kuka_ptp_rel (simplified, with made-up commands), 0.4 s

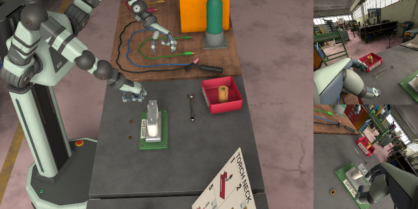R joints 155 -3 -1 110 -22 -11 -18, 519 -109 126, -2 3 -100, 86 52 0, 16, tips 14 19 91, 14 58 92, 5 36 63, -8 34 55. L joints 150 49 44 122 39 8 16, 524 154 188, 22 -60 -77, -93 -36 1, 60, tips 13 -3 104, 20 -75 106, 5 -76 106, -9 -34 55. Torso joints 640. Base. Camera 1237 -1260 1247, -36 67 -65, 91 41 -8

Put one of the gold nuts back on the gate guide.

R: PTP_REL {A1 -0.54, A2 0.10, A3 -0.37, A4 6.79, A5 -1.58, A6 6.18, A7 -6.56}
R: GRIP(11.3)
R: SET_thumb({thumb_x 0.3, thumb_y 2.5, thumb_z -0.5})
R: SET_index({index_x 0.2, index_y -1.1, index_z -0.7})
R: SET_middle({middle_x 0.0, middle_y 0.0, middle_z -1.1})
L: PTP_REL {A1 -0.10, A2 -0.08, A3 0.00, A4 -0.12, A5 -0.06, A6 -0.02, A7 -0.03}
L: GRIP(59.9)
